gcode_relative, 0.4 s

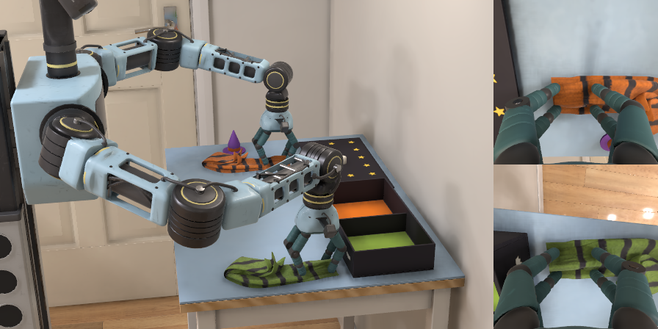R 528 -223 20, -5 -1 -100, -99 -10 5, 44, tips 19 -31 132, 19 30 131, -19 29 131, -19 -29 131. L 541 341 20, -5 0 -100, -100 -8 5, 43, tips 19 30 131, 19 -30 131, -19 -30 131, -19 30 131. Base. Camera 224 -1644 861, 11 91 -39, 99 -13 -3

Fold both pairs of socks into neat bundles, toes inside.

T1 G91 G1 X-1.8 Y0.1 Z-2.3 A0.0 B0.0 C0.0 S34.1
T1 M100 (thumb) 0.0 5.8 -0.1
T1 M100 (index) 0.0 -5.2 -0.5
T1 M100 (middle) 0.0 -4.4 0.9
T1 M100 (ring) 0.0 4.4 1.0
T2 G91 G1 X-1.7 Y0.2 Z-1.6 A0.0 B0.0 C0.0 S34.0
T2 M100 (thumb) 0.0 -4.6 -0.4
T2 M100 (index) 0.0 4.9 -0.1
T2 M100 (middle) 0.0 4.6 -0.7
T2 M100 (ring) 0.0 -4.7 -0.5
